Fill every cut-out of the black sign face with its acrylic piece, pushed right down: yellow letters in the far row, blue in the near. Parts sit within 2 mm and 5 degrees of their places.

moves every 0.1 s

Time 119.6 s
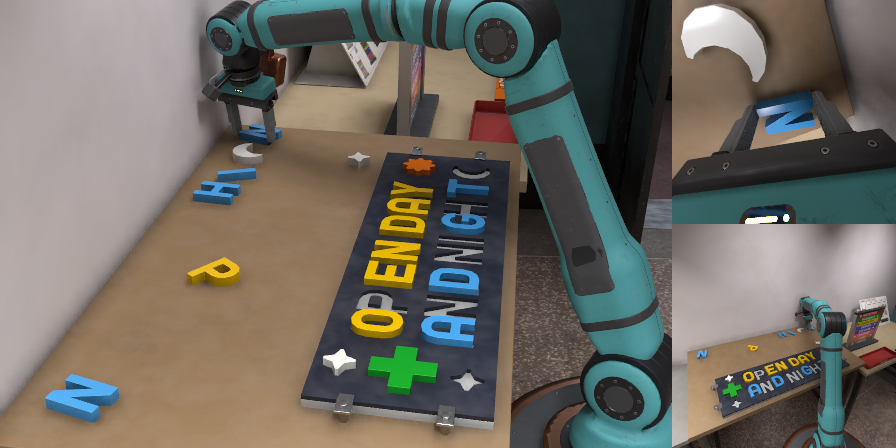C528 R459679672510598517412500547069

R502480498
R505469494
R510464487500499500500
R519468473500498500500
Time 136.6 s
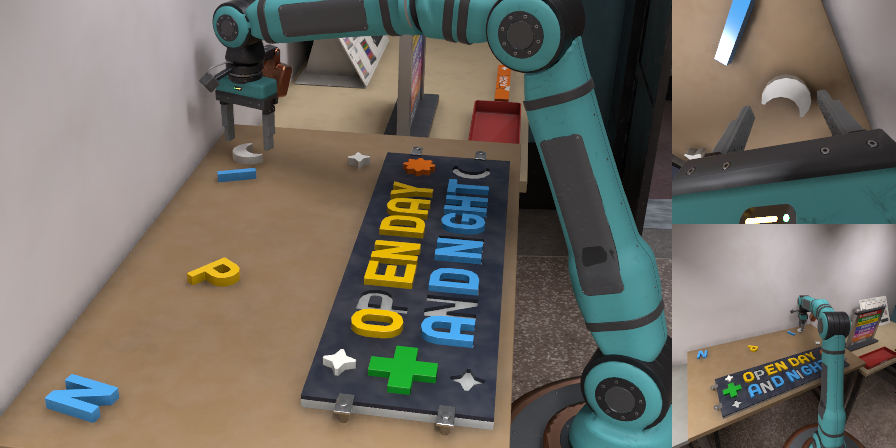C528 R457674651500600499415501553081

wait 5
R501498499
hold
hold
R501503499
R501508499
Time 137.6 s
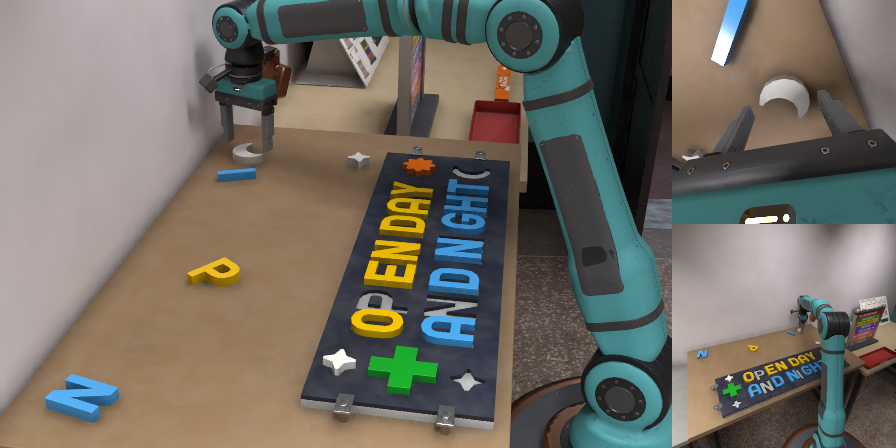C528 R457675652500600500415500553081

R501511499
R501512499
R501508499
R501504499501500500460
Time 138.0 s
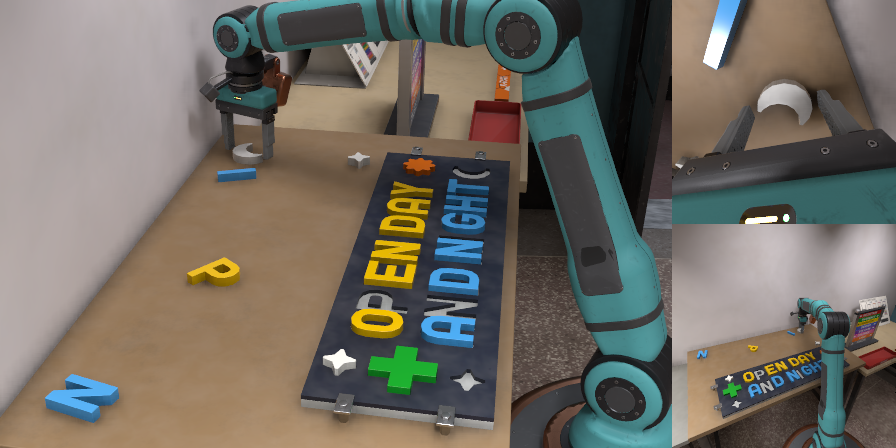C528 R457679652500600500415500553079

R501501499501500500460
R501499499500500500460
R501499499500500500490
R501498499500500500490
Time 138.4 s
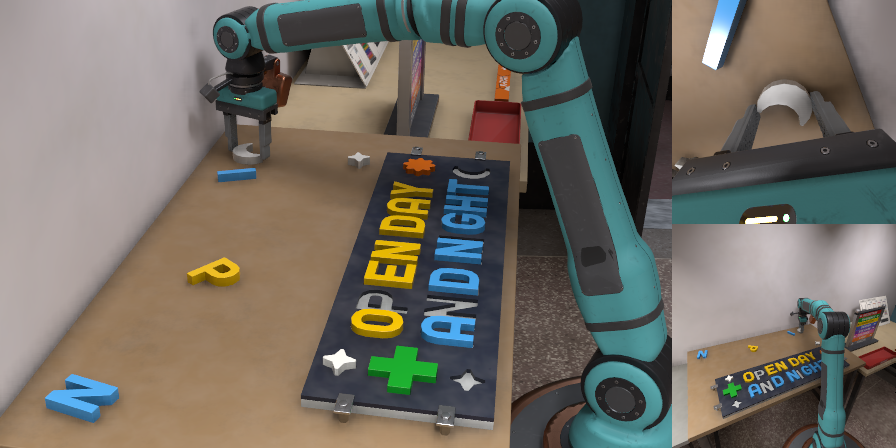C528 R457679651500600500415500553065

R501489499500500500490
R502479498
R507468497500499500500
R515464495500497500500
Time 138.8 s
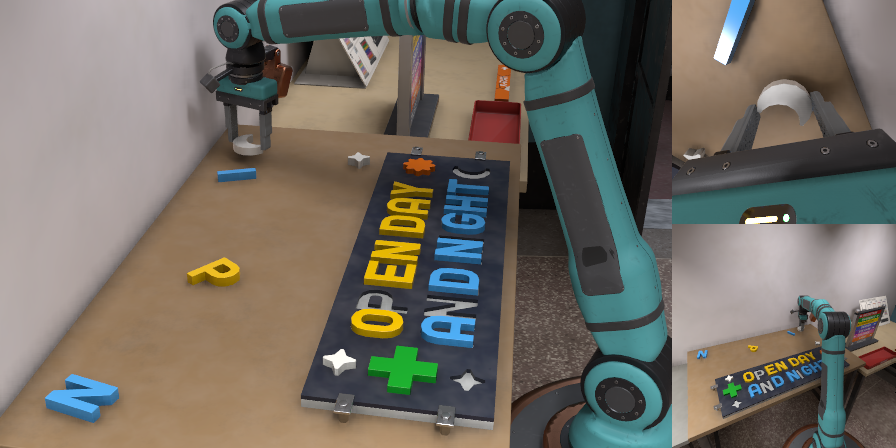C528 R458673651500600500415500552065

R530468492500492500500
R545476488500488500500
R561484484500484500500
R571491481500481500500
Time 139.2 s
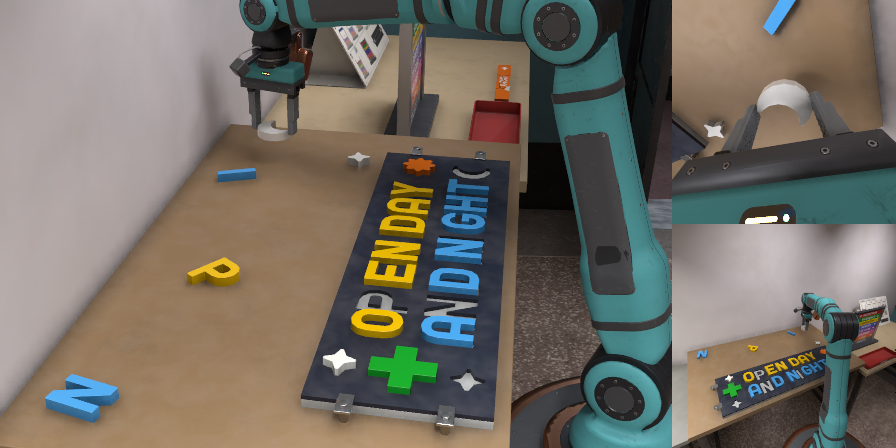C528 R473666648500600500408500540065

R577496480500480500500
R579498480500479500500
R580499480500479500500
R580498479500479500500
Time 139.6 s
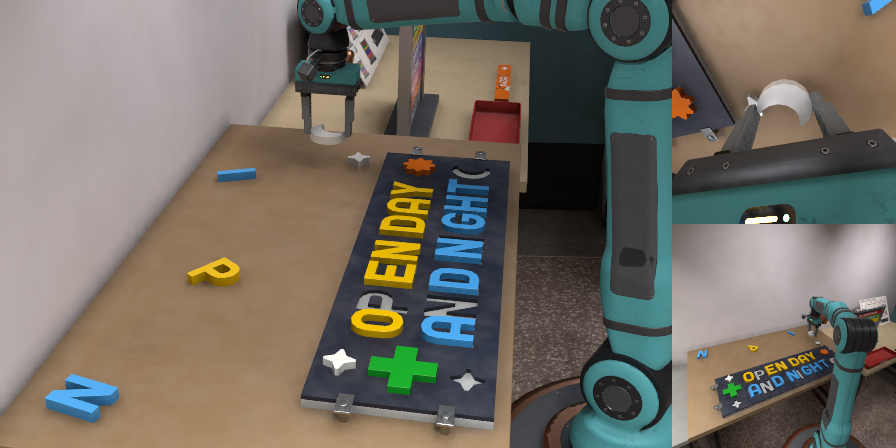C528 R499665641499600499401500517065

R580498479501479499500
R580498479501479499500
R579499479500479499500
R580499479500479500500
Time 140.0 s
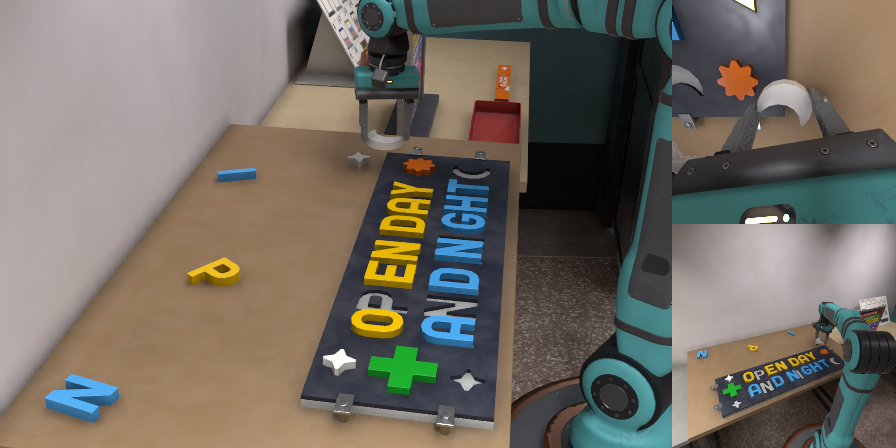C528 R525665635500600500400500493065

R579501479500479500500
R579504479500479500500
R573509481500481499500
R565513483500483499500
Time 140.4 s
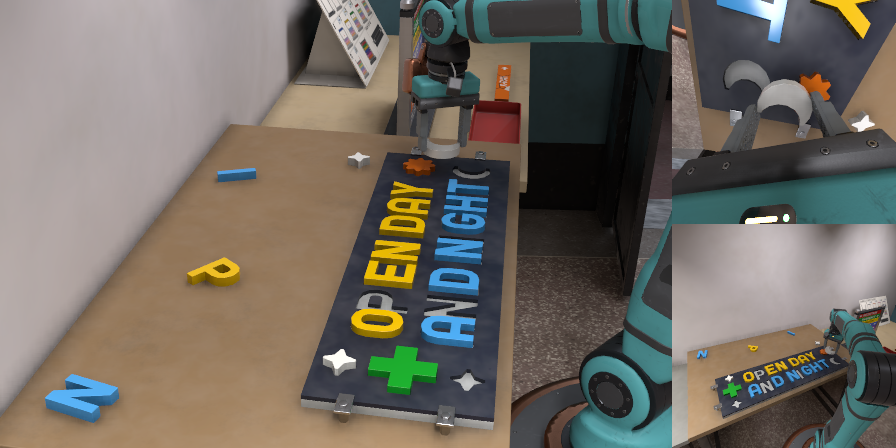C528 R550667628499600500404499470065

R550513487500487499500
R535511491500491499500
R520507495
hold
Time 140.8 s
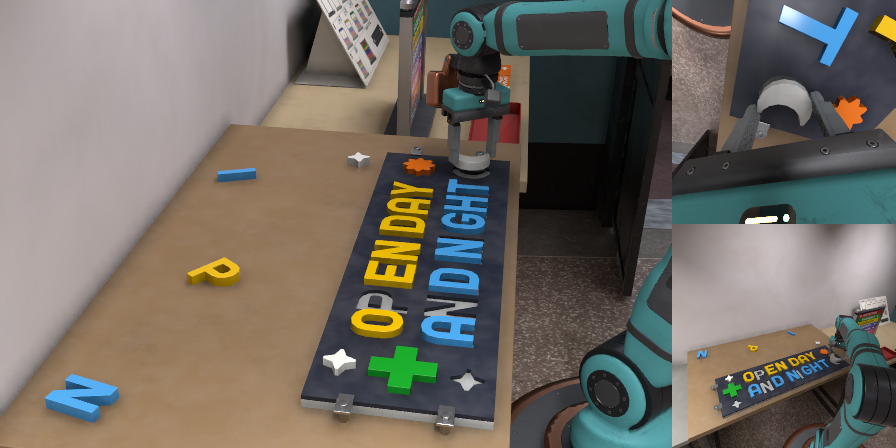C528 R561671626500600500408500461065

hold
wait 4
R501499501
hold
hold
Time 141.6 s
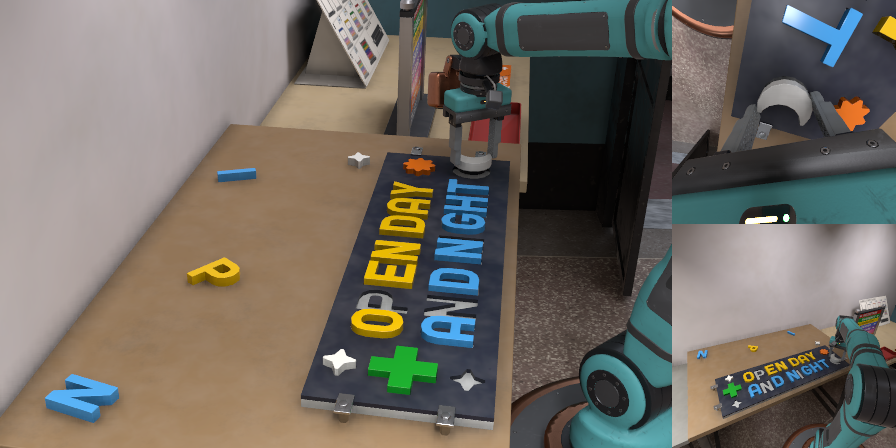C528 R561671626500600500408500461065

hold
hold
R500504500
R500509500
R500511500
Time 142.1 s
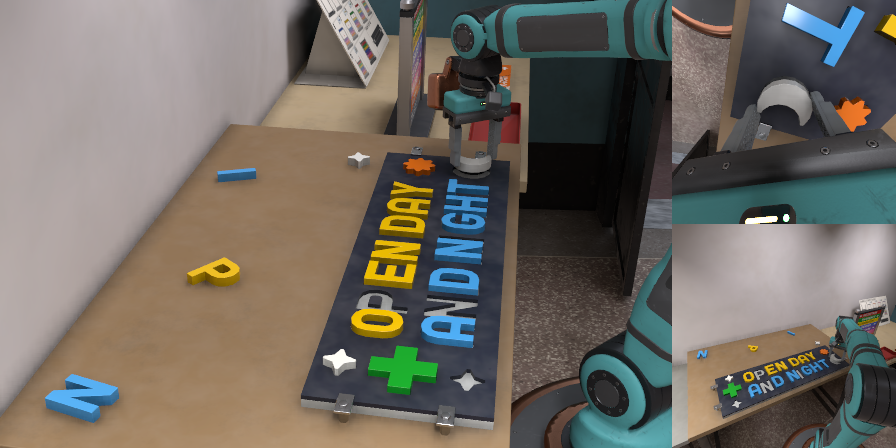C528 R561673626500600500408500461065

R500508500
R501505499
R501502498
R502500498
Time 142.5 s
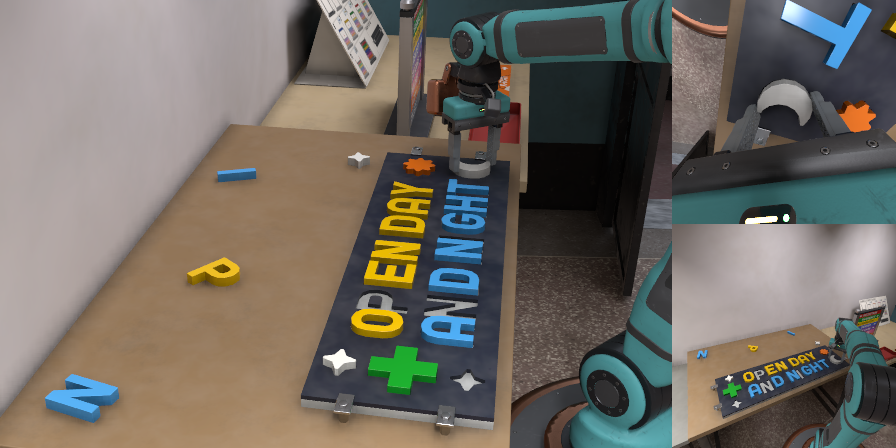C528 R561675626500600500408500461065

R503500500
R502500501
R501500502
R500503501
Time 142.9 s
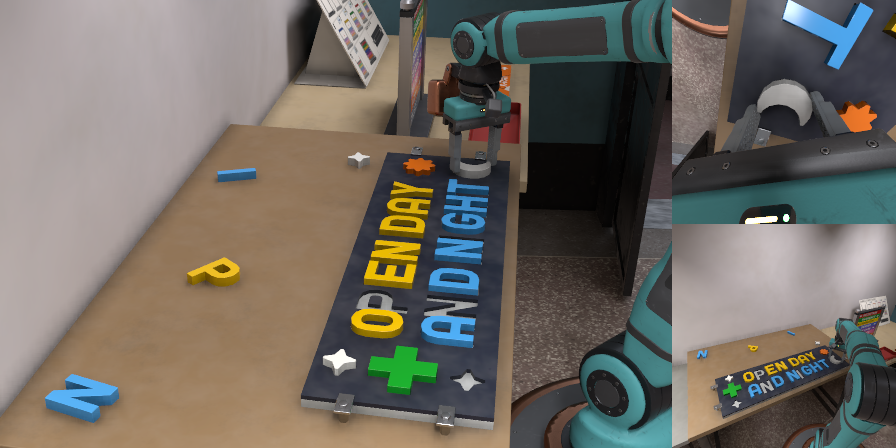C528 R561675626500600499408500461065

R500504500
R500504499
R501502499
hold
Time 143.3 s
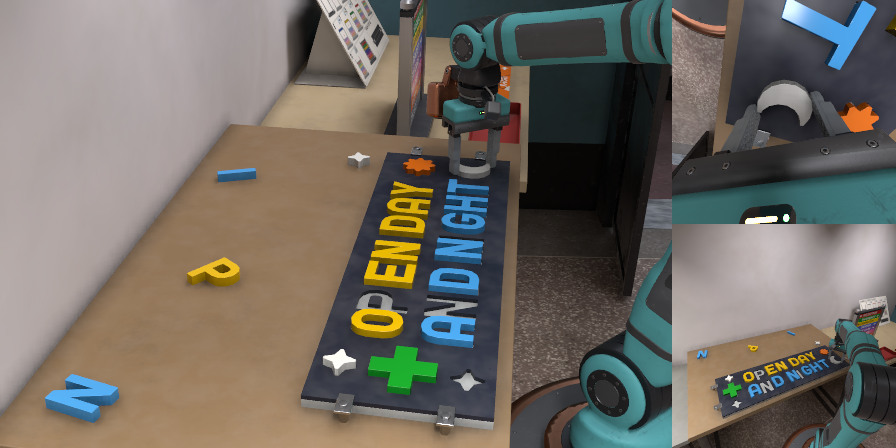C528 R561676626500600499408500461065

hold
R501501500500500500510
hold
hold
hold
